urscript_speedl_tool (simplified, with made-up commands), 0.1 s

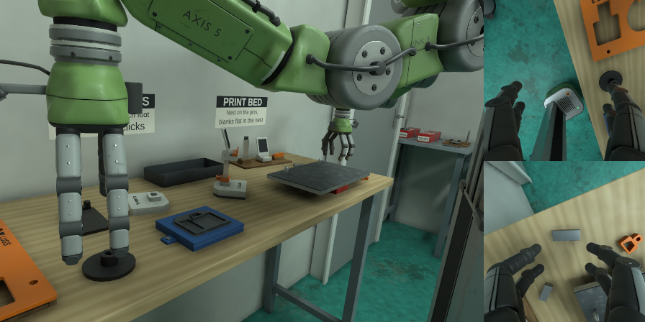R 400 258 1272, 0 100 0, 46 0 -89, 69, tips 18 -43 147, 18 42 147, -18 42 147, -18 -42 147. L -146 143 316, -1 100 1, -44 -1 90, 126, tips 18 74 147, 18 -74 147, -18 -74 147, -18 74 147. Base. Camera 318, 2 24 97, 100 -7 0

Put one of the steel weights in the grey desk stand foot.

right: speedl(in_tool([-0.003, 0.001, -0.001, 0.00, 0.00, 0.00]), a=5)
right: rq_move(115)
right: set_thumb([0.000, 0.000, 0.000])
right: set_index([0.000, 0.000, 0.000])
right: set_middle([0.000, 0.000, 0.000])
right: set_ring([0.000, 0.000, 0.000])
left: speedl(in_tool([0.003, -0.014, 0.015, 0.00, 0.03, -0.05]), a=5)
left: rq_move(0)
left: set_thumb([0.000, 0.000, 0.000])
left: set_index([0.000, 0.000, 0.000])
left: set_middle([0.000, 0.000, 0.000])
left: set_ring([0.000, 0.000, 0.000])
set_base([0.000, 0.000, 0.00])
